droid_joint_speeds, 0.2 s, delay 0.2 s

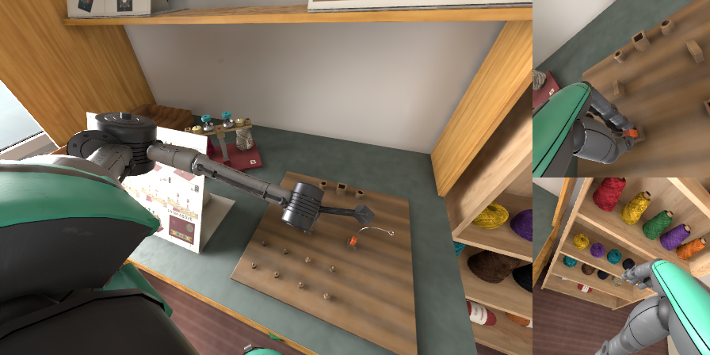R joints 50 93 6 117 99 -100 28, 353 -371 435, 0 1 -100, 100 0 0, 96, tips 15 -12 123, 21 106 124, 4 106 125, -13 107 122, -28 104 102. L joints 78 58 -98 131 31 -88 105, 414 183 45, 0 1 -100, -90 -43 0, 5, tips 15 -34 125, 21 -53 126, 5 -54 125, -12 -48 122, -28 -49 109. Torso joints 269. Base. Head 37 38. Camera 111 52 509, 56 48 -68, 60 -79 -6

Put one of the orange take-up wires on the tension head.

[-0.06, 0.08, 0.01, 0.00, 0.05, 0.08, -0.01, 0.00, 0.000, 0.000, 0.000, 0.000, 0.000, 0.000, 0.000, 0.000, 0.000, 0.000, 0.000, 0.000, 0.000, 0.000, 0.000, 0.18, 0.26, 0.24, 0.10, 0.34, -0.04, -0.24, 1.00, 0.000, 0.000, 0.000, 0.000, 0.000, 0.000, 0.000, 0.000, 0.000, 0.000, 0.000, 0.000, 0.000, 0.000, 0.000, 0.000, 0.000, 0.000, 0.00, 0.00, 0.00]
